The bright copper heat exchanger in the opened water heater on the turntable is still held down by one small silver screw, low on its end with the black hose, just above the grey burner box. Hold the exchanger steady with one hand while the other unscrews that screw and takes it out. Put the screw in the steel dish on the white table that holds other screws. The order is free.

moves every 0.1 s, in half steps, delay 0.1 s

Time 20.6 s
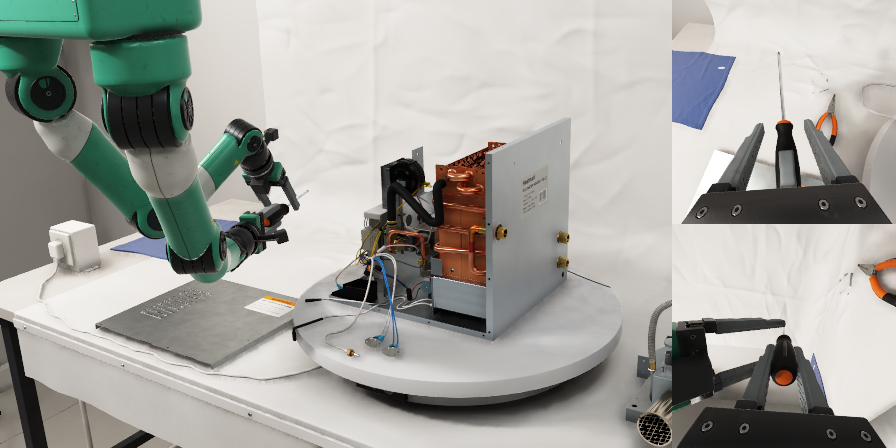C518 R460629673533500594500600500027e437607558 L463627681521577561594500467058e406608615

R484496423 L527402477504506499500
R488490397500506500500 L543406464506508497503
R498484381500508500500 L559412452509510495500
R509478374500510500500 L568418443511512495500
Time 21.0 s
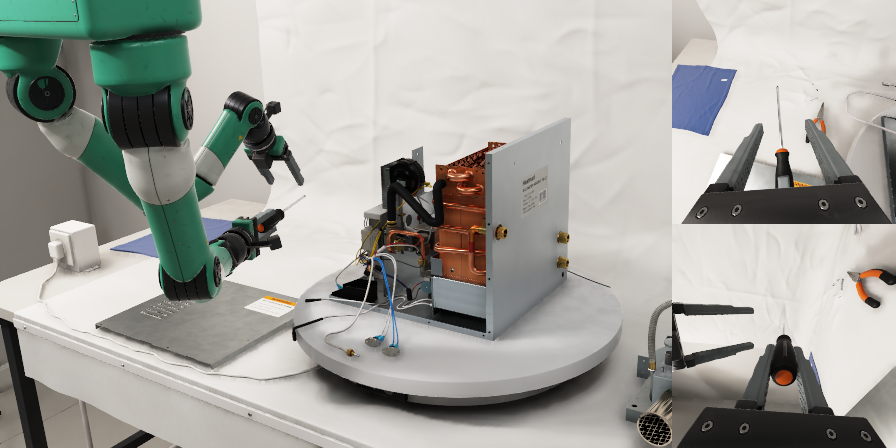C518 R458629661535501594500600500027e436614546 L468611678524575562593500464061e412603617

R516476371502512498500 L573420441513514494500
R518476371502514498500 L573420437511514493500
R518476371502514498500 L573420439511514493500
R517476373502514500500 L573420439511514493500
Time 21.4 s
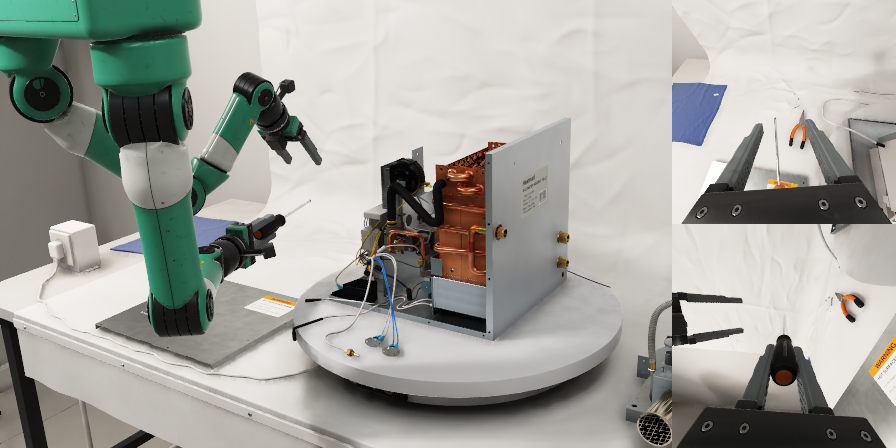C518 R460626640541500591500600500027e435619525 L479598668531570564590499457061e421598613

R519476373500514500500 L575420440513514494500
R517478387500512500500 L575420438513514494503
R514482409500510498500 L575418438513514494500
R512488441 L573420439511514493500
